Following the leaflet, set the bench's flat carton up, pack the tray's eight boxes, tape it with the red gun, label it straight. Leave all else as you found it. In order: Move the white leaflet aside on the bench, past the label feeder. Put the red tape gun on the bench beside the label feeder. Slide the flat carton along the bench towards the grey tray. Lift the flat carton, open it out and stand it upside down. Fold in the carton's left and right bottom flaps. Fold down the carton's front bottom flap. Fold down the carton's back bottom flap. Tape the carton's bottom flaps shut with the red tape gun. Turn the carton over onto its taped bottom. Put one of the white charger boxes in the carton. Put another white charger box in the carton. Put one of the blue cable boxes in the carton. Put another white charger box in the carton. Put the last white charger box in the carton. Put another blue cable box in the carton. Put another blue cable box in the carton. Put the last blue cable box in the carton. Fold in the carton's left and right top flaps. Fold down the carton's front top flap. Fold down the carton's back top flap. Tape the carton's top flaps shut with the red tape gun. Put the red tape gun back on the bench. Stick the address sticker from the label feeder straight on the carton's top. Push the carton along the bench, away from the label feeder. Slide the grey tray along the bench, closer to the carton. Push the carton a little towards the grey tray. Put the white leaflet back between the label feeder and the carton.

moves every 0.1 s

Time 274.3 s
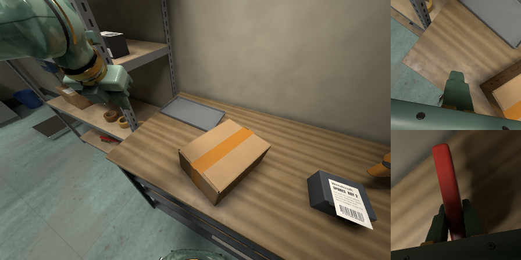C545 R688596322534591525559500419022e629559249 L448556327502591542600500495000e380517277 E503545

R532531490
R515538494
R505540497
R500539498
R499531499
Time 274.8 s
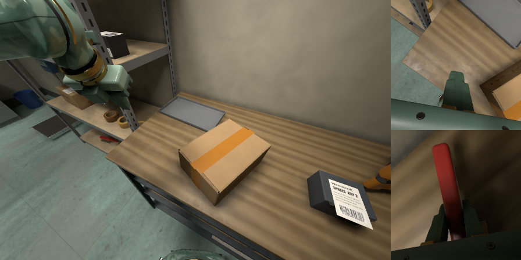C545 R698616320535591524557500418022e625561257 L448556327502591542600500495000e380517277 E503545

R498522499
R498512498
R500507500
R501504500
hold
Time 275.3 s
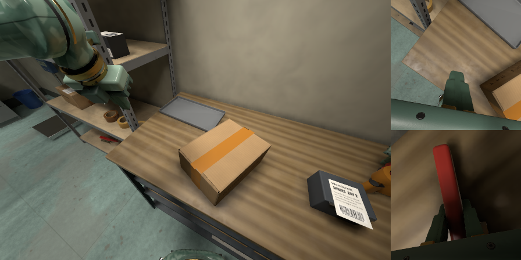C545 R697623320533592523558500418022e623561262 L448556327502591542600500495000e380517277 E503545

hold
hold
R502500501501500498538
hold
hold
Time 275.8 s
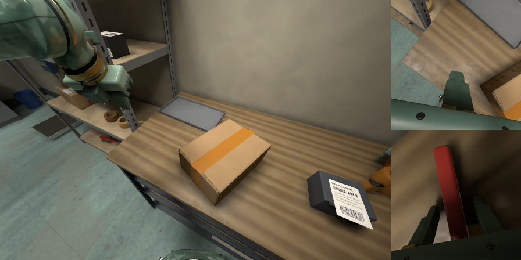C545 R697623320534591524558500418054e624561261 L448556327502591542600500495000e380517277 E503545

hold
R500498500
R500484500
R499468500
R495452502501497498500
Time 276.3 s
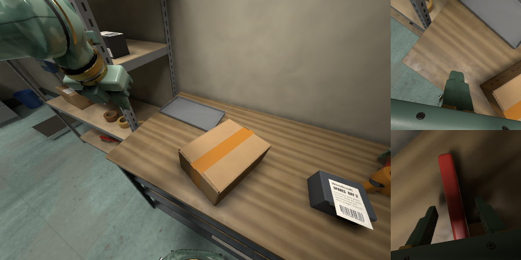C545 R697617320535591524558500418060e625561257 L448556327502591542600500495000e380517277 E503545

R489445507501492496500
R479455515501484491500e513497474
R469472523501477488500e510500473
R462483528500473487500
R462485528501473487500
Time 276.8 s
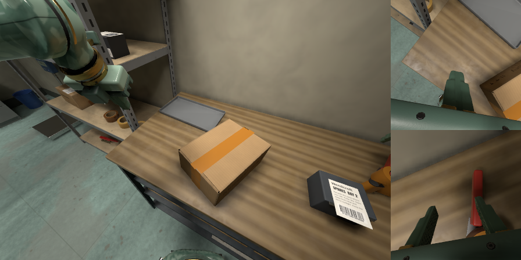C545 R688598327540585535576491435060e631561244 L448556327502591542600500495000e380517277 E503545

R461486528501473486500
R461486527501473486500
R461486527501472486500
R462486527502472487500
R461486527501473487500
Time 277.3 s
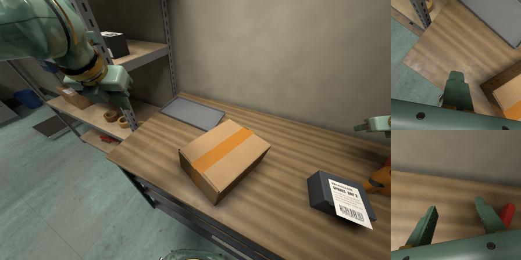C545 R665590343537572558593467482060e632562240 L448557327502591542600500495000e380517277 E503545

R461486526501473486500
R461486526502473486500
R461486525502473486500
R460487525501473486500
R461487524501474487500
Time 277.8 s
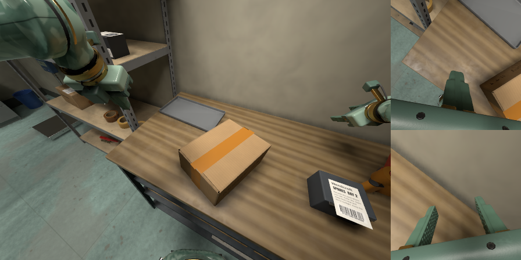C545 R645583356522563575579444524060e630564244 L448556327502591542600500495000e380517277 E503545

R468489520501479489500
R477492514501485492500
R488496507501492496500
R496498502
hold
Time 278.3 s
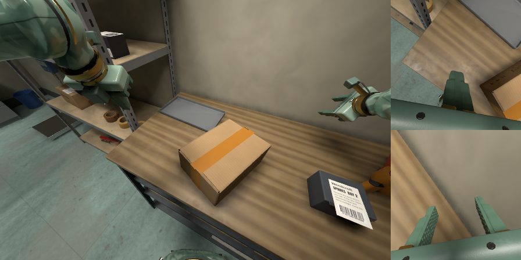C545 R634579363511559580564434540060e628565248 L448556327502591542600500495000e380517277 E503545

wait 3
R501499499
hold
hold
R500499499
hold
hold
B499502498
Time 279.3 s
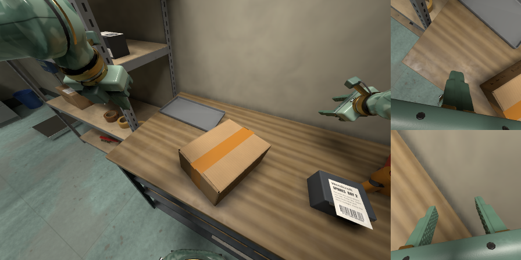C545 R634579363511559580564434540060e628565248 L448557327502591542600500495000e380517277 E503545

B498507492
B495514484
B492521475
B489529467
B488536459
